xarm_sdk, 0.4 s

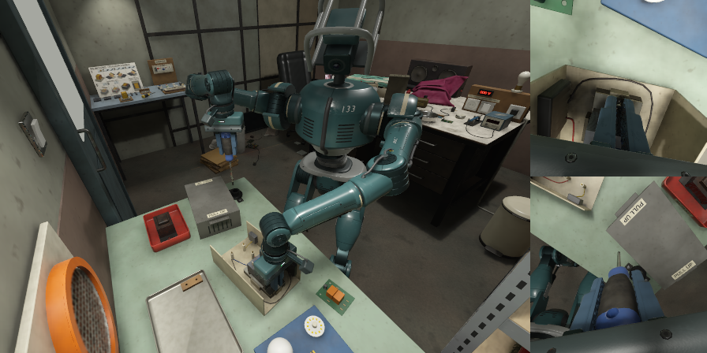R 369 -249 297, 0 1 -100, 36 -93 -1, 32. L 573 19 44, 0 1 -100, 95 -32 -1, 7. Base. Camera 925 191 662, -73 -40 -56, -47 88 -3
right.set_servo_cartesian([369.2, -248.6, 296.6, -179.7, -0.2, 21.1])
right.set_gripper_position(246)
left.set_servo_cartesian([572.8, 19.0, 43.9, -179.6, -0.7, 71.5])
left.set_gripper_position(58)
base.move(0.0, 0.0, 0.0)

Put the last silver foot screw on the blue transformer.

right.set_servo_cartesian([369.2, -248.5, 296.9, -179.7, -0.2, 21.1])
right.set_gripper_position(0)
left.set_servo_cartesian([572.8, 19.1, 36.4, -179.7, -0.7, 71.5])
left.set_gripper_position(3)
base.move(0.0, 0.1, 0.0)
